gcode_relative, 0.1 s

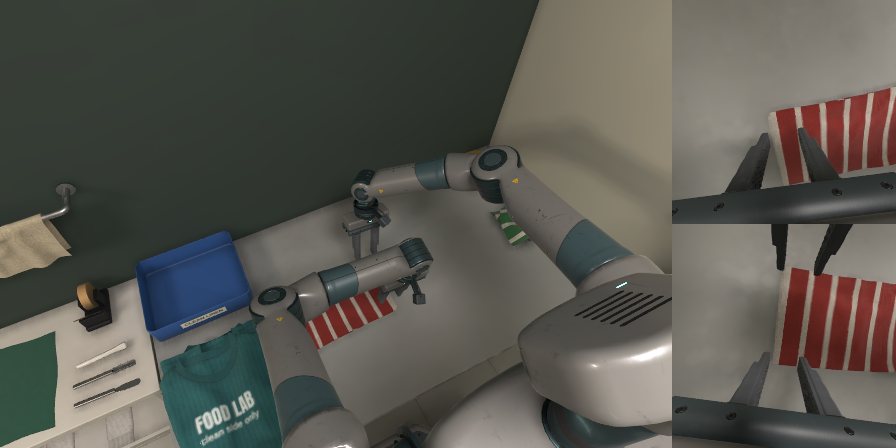R 674 -87 71, -17 7 -98, 0 100 7, 44. L 518 -84 71, 17 7 -98, 0 100 7, 46. Base. Camera 73 249 1119, 56 -23 -79, -42 -91 -4

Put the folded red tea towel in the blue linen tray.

T1 G91 G1 X-0.5 Y0.3 Z-7.8
T2 G91 G1 X-1.0 Y0.3 Z-8.3 A-0.2 B0.0 C0.0 S45.9
